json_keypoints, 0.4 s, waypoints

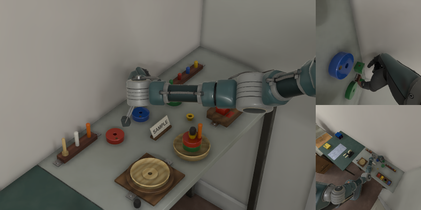R 567 -544 53, -46 -68 -58, 83 -56 0, 30, tips 15 15 125, 15 78 126, 6 44 74, -10 40 66, -21 39 59. Base. Camera 310 770 1077, 14 -76 -63, -98 -19 2
{"arm": {"points": [621.7, -462.9, 121.9, 546.0, -530.2, 52.8, 587.9, -558.3, 52.6], "thumb": [14.6, 15.2, 124.7], "index": [15.4, 77.7, 125.6], "middle": [6.5, 43.8, 74.2], "ring": [-9.8, 39.9, 65.8], "little": [-21.4, 38.8, 59.4]}, "base": [0.0, 0.0, 0.000]}

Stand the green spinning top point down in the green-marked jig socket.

{"arm": {"points": [625.1, -466.1, 122.2, 554.4, -535.2, 50.5, 592.8, -559.6, 50.5], "thumb": [15.5, 20.7, 124.2], "index": [15.4, 72.7, 125.1], "middle": [6.5, 43.8, 73.2], "little": [-21.3, 38.8, 59.4]}}
